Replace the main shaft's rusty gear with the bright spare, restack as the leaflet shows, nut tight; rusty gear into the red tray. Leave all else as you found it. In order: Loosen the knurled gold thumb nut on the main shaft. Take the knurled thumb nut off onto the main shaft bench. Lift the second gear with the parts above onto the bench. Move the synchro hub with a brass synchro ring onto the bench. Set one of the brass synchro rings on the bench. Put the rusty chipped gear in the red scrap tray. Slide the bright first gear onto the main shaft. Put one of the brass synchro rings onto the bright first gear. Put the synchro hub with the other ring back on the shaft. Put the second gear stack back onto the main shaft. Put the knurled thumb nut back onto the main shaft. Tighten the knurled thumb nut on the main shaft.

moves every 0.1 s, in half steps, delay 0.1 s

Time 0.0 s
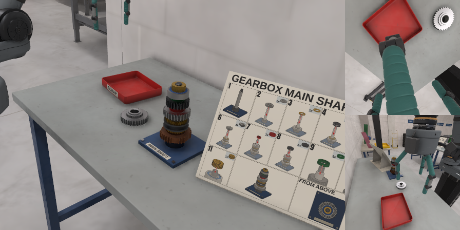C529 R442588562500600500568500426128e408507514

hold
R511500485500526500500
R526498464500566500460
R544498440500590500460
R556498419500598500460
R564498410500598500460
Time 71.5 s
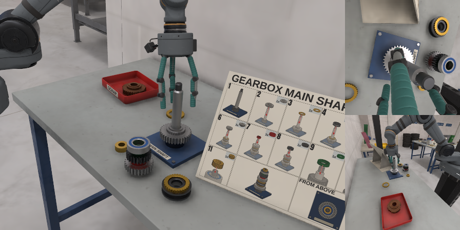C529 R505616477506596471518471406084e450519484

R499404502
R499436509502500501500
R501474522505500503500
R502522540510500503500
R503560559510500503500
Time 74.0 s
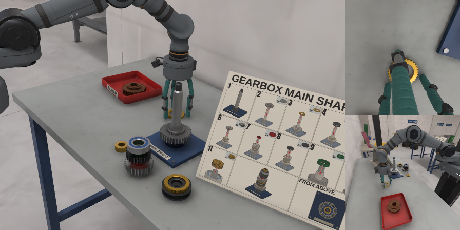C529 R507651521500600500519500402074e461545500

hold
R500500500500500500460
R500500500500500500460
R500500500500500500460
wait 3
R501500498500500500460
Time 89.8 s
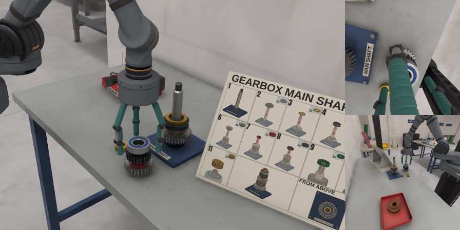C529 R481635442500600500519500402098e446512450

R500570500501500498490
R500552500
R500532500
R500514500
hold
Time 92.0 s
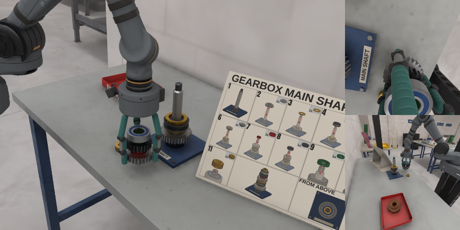C529 R481638443500600500519500402078e450516449

R517388519
R523398527500500500500
R529400533
R534402541
R540408546
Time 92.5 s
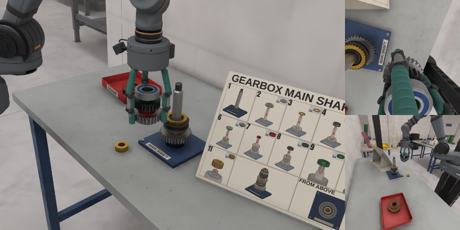C529 R487611449499600500519500402078e437506455

R547416555
R552426562
R557440570
R557456570
R548478558
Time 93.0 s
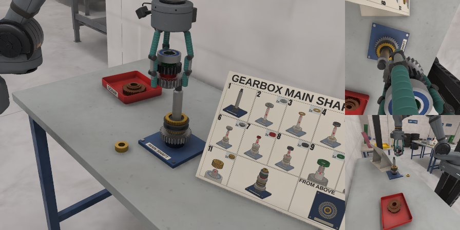C529 R500593465499600500519500402078e441508462

R533496540
R515498518
hold
R499488497
hold
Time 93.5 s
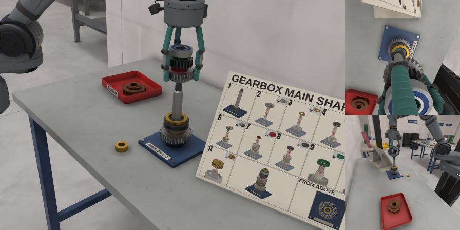C529 R506593473500600500519500402078e448513467

R498490499
R498498499
R497516498
R495536497
R497546498
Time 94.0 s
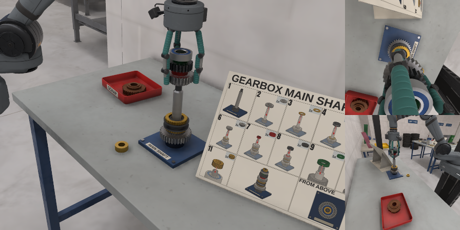C529 R506597472500600500519500402078e448513467

R498550499
R497554501
R498560499
R498560499
R498552499
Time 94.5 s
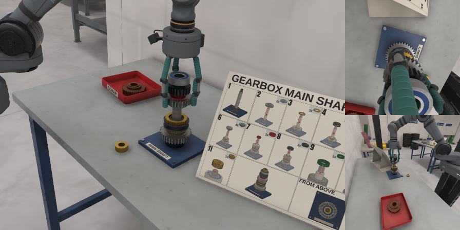C529 R506615472500600500519500402078e451517468

R498538499
R498528499500500500515
R498510499
hold
hold
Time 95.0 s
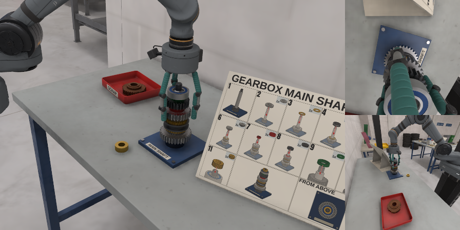C529 R506624472500600500519500402089e455520469

hold
hold
hold
hold
R500502500
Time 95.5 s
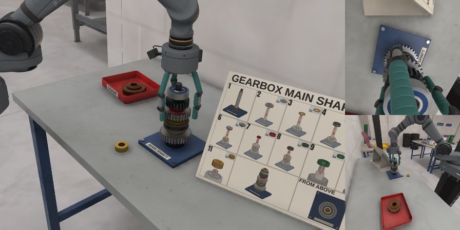C529 R506624472500600500519500402093e455520468

hold
hold
R500474500
R500446500
R498420499
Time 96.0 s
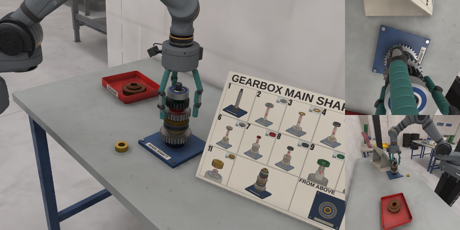C529 R506621472500600500519500402093e454520468

R498404499
R498400499500498500500
R494410499499494502465
R468436495499482502500
R441464491499470502500
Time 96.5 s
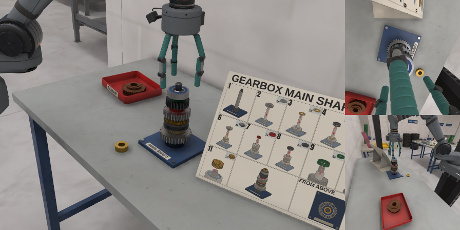C529 R505597472501600500523500403091e447513467

R422494487499466502500
R416516486501464503500
R420536486501464503500
R427548486499464502500
R433560489499464502500
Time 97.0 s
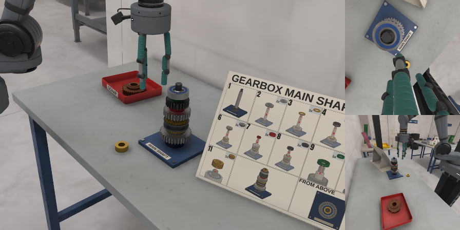C529 R485599469501600500553500415058e430503464

R441566491499464502500
R449572492499464502500
R456576493499466502500
R465580493499466502500
R472582496499464502500
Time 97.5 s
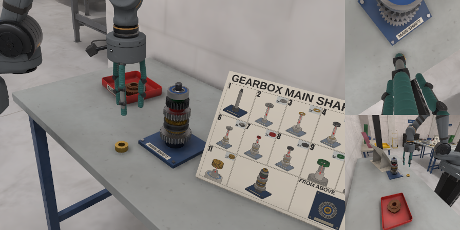C529 R470619466500600500578500437058e427502463

R480584498500464500500
R487584499500464500500
R492576498500464500500
R497562498500468500500
R498534499501480498500
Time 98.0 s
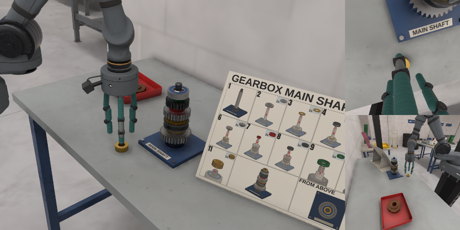C529 R466641466499600500594500467058e444510464

R500510500
R500500500
hold
R500502500
R502518501
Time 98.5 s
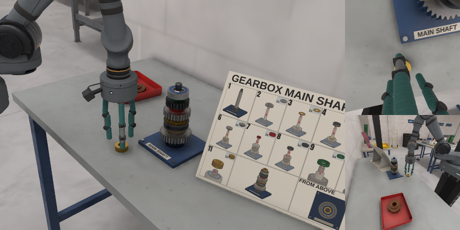C529 R466644466500600500596500473058e448513464

R503532502500500500490
R503536502
R502528501
R500516500
hold
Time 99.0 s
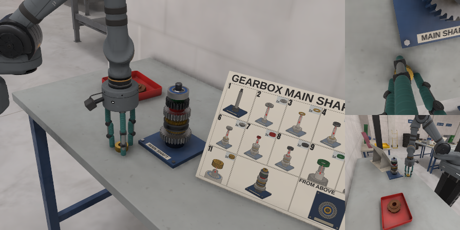C529 R466651466500600500596500473048e454519465

R498504499500500500500
hold
hold
hold
hold
R500500500500500500460
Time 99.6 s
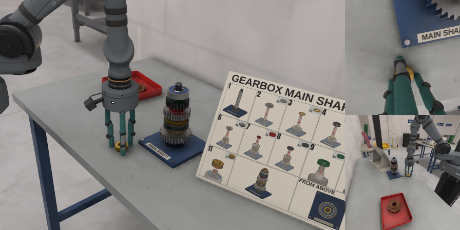C529 R466651466500600500596500473048e454519465

R500500500500500500460
R500500500500500500460
R500500500500500500460
R500500500500500500490
R500500500500500500490
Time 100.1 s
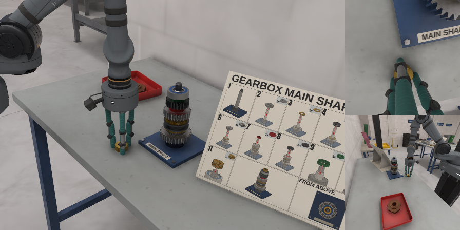C529 R466651466500600500596500473038e454519465

R500500500500500500490
hold
hold
hold
R502470501500492500500
R504438500500482500500
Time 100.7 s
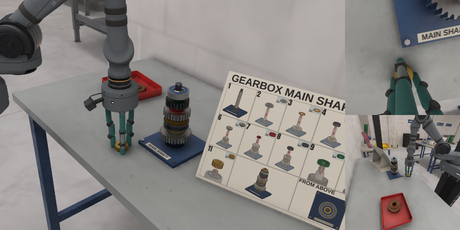C529 R466651466500600500596500473037e454519465

R509412501500468500500
R517398503500458500500
R531394506500452500500
R543396509499450502500
R555400509499448502500
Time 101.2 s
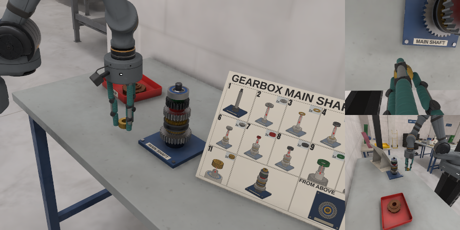C529 R470628467501600500600499503037e436505462

R564408509500448500500
R572416512500450500500
R580420514500450500500
R588428516500450500500
R590440515501450498500
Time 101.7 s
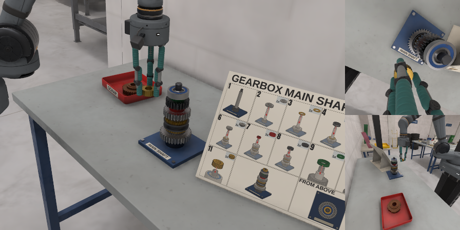C529 R488603469499600500587501549037e435505460

R582462515501448498500
R565484512499452497500
R538498506499470497500
hold
hold
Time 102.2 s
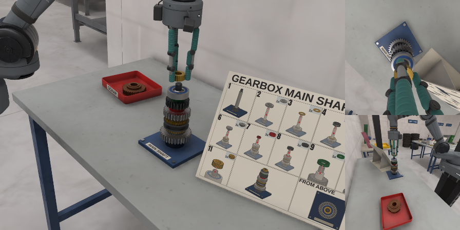C529 R506595472499600500561501579037e448513462

hold
R502508501
R502518501
R500522500
R500520500
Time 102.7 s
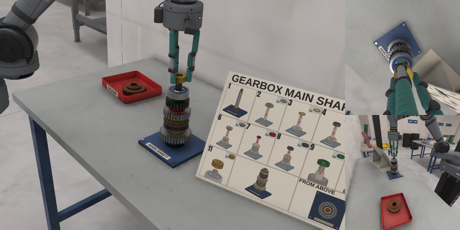C529 R506596472500600500560500580037e449514462

R500520500
R500518500
R500512500
hold
hold
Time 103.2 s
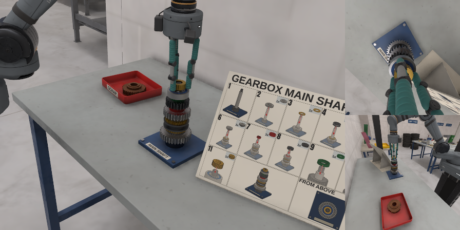C529 R506601472500600500560500580037e449514462

R498502499500550500500
R498502499500600500500
R498502499501620498500
R498502499501620498500
R498502499502620501500
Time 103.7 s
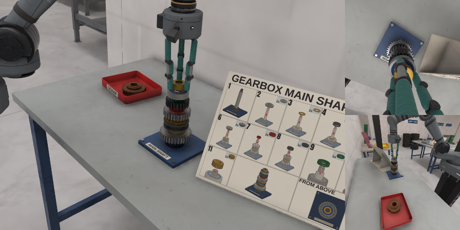C529 R506601472500600500594500534037e449514463

R498500499502622501500
R498500499503622499500
R498500499503622499500
R498500499503622499500
R498500499503620499500
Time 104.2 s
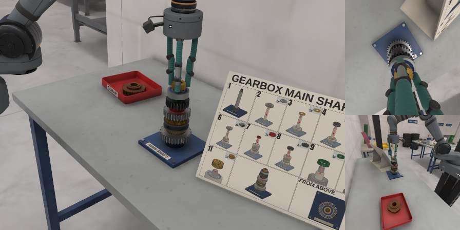C529 R506601472500600499571500429037e449514466

R498500499501620498500
R498500499501620498500
R498500499501620498500
R498500499501620498500
R498500499501620498500
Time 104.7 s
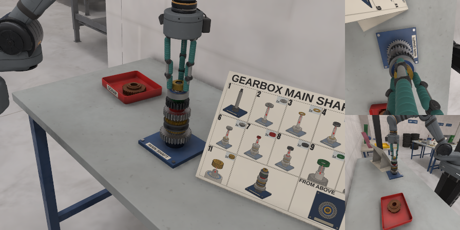C529 R506601472499600500467499406037e449515469

R498500499501620498500
R498500499501620498500
R498500499501620498500
R498500499501620498500
R498500499501620498500
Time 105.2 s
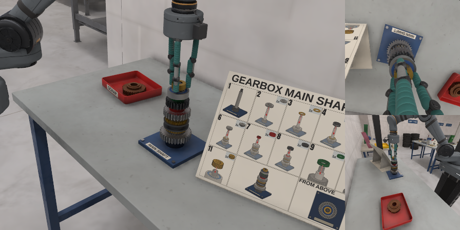C529 R506601472499600500401499489037e448517472

R498500499501620498500
R498500499501620498500
R498500499501620498500
R498500499501606498514
R498500499500520500500
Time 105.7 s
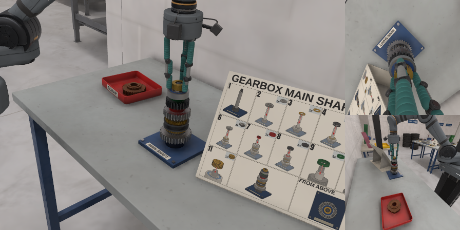C529 R506601472500600500447500585037e448519475

R498500499498430499500
R501500498498388499500
R502500501500380500500
R502500501500380500500
R500498500500380500500
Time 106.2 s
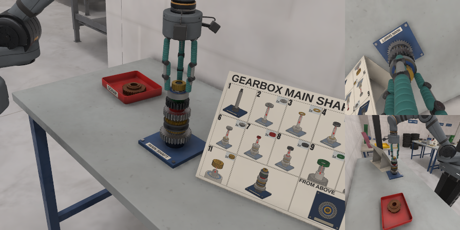C529 R506602472500600499413500549052e448518474

R500498500500380500500
R500500500500380500500
R501502498500380500500
R500500500499380502500
R500500500499380502500
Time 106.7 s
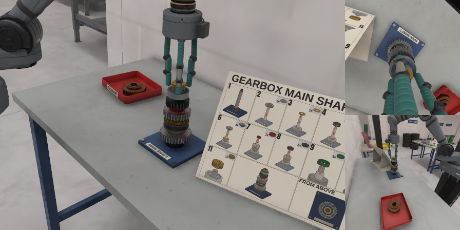C529 R506602472501600500418500443052e448515471

R500500500500382500500
R500500500500380500500
R500500500500380500500
R500500500499380502500
R500500500499380502500
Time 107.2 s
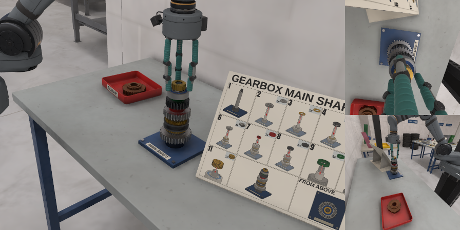C529 R506601472501600500516500401052e448514468

R500500500500382500500
R500500500500382500500
R498500499499380502500
R500500500499380502500
R500500500500380500500
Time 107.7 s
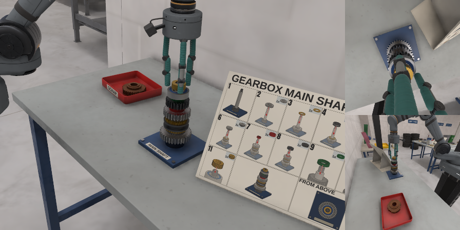C529 R506601472500600500596500472052e449514465

R500500500500382500460
R500500500500382500460
R500500500500390500460
R500500500500430500460
R500500500498474499460
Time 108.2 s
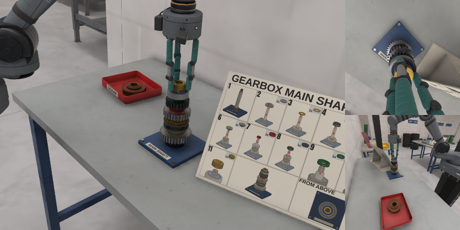C529 R506601472500600500569500573040e449514462

hold
hold
R498500499500552500500
R498500499502600501500
R498500499502618501500
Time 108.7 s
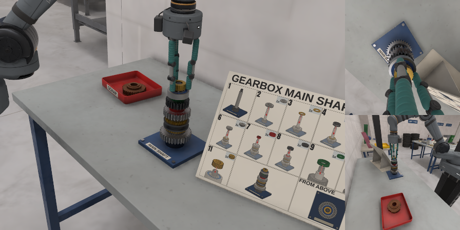C529 R506601472500600500571500571039e449514462

R498500499502620501500
R498500499503622499500
R498500499503620499500
R498500499503620499500
R498500499503620499500
